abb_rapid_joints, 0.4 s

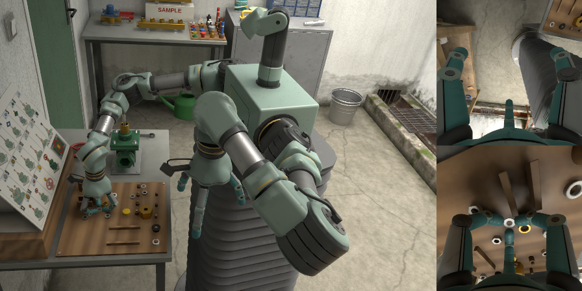R joints 76 24 -102 86 -127 84 9, 513 -114 -1, 0 0 -100, -85 -53 0, 20, tips 0 -18 133, 16 9 133, -16 9 132. L joints 121 68 -81 136 -104 134 -36, 278 299 366, 0 0 -100, 50 -87 0, 142, tips 0 82 147, 71 -41 147, -71 -41 147. Torso joints 405. Base. Camera 487 890 967, -29 -77 -57, -95 29 9
T_ROB_R: MoveAbsJ [76.1,24.4,-102.4,86.4,-126.7,84.4,8.8], vmax, fine, tool0;
T_ROB_R: g_MoveTo 20.4;
T_ROB_R: Set_thumb [0.0,-18.2,132.7];
T_ROB_R: Set_index [15.8,9.1,132.6];
T_ROB_R: Set_middle [-15.7,9.2,132.5];
T_ROB_L: MoveAbsJ [121.0,68.0,-81.4,136.2,-104.1,134.5,-35.9], vmax, fine, tool0;
T_ROB_L: g_MoveTo 142.1;
T_ROB_L: Set_thumb [0.0,82.0,146.6];
T_ROB_L: Set_index [71.1,-41.0,146.5];
T_ROB_L: Set_middle [-71.1,-41.0,146.5];
Set_torso [404.8];
Set_base [0.0,0.0,0.0];

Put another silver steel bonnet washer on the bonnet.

T_ROB_R: MoveAbsJ [76.0,24.3,-102.4,86.0,-126.7,84.3,8.6], vmax, fine, tool0;
T_ROB_R: g_MoveTo 0.0;
T_ROB_R: Set_thumb [0.0,-11.8,132.6];
T_ROB_R: Set_index [10.7,6.1,132.6];
T_ROB_R: Set_middle [-10.4,5.5,132.5];
T_ROB_L: MoveAbsJ [121.0,67.9,-81.4,136.1,-104.1,134.5,-36.0], vmax, fine, tool0;
Set_base [0.0,0.1,0.0];
